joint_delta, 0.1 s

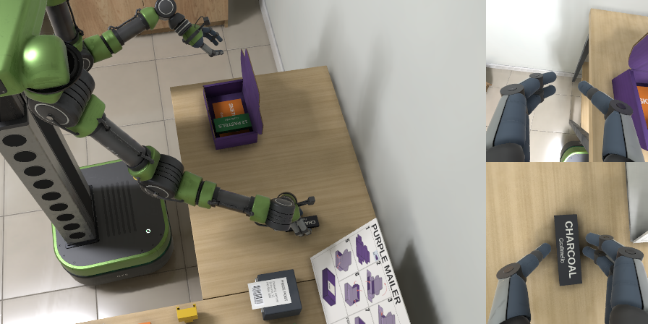R joints 28 28 59 41 -84 50, 665 -439 802, 44 -12 -89, -5 -99 11, 50, tips 0 -34 146, 12 36 147, -12 32 148. L joints 19 -9 110 55 -78 51, 547 251 881, 74 -2 -67, -2 -100 0, 33, tips 0 26 146, 12 -24 146, -12 -24 146. Torso joints 637. Base. Camera 284 -1038 2434, 13 46 -88, 97 -24 2

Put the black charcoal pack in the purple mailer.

R500501495496505499495t500503500i500500500m500496501 L499500500499500501501t500500500i500500500m500500500 B500500500
